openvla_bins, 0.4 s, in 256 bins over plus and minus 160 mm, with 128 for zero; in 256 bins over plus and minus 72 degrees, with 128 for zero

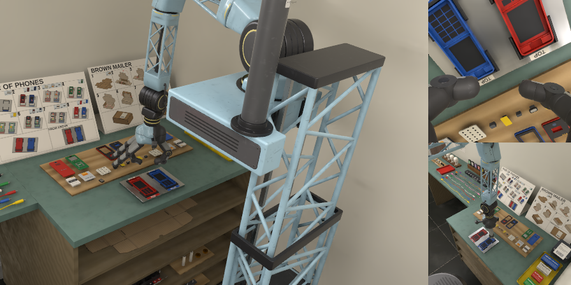R -256 80 1754, -15 86 48, -97 -3 -25, 44, tips 0 -35 158, 30 125 156, 0 32 160, -30 125 157. Camera 1022, 13 -86 -49

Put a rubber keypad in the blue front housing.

133 99 180 122 166 149 73 128 128 128 128 128 128 128 128 128 128 128 128
